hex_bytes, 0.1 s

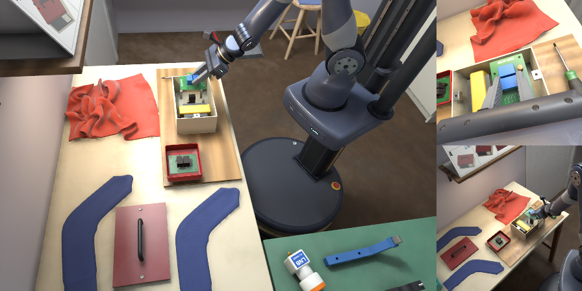R -23 703 817, -69 71 -11, -16 0 99, 27. Base. Camera 843, 6 80 60, 100 -8 0

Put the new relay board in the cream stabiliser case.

7F1803810800800800FEE800800800
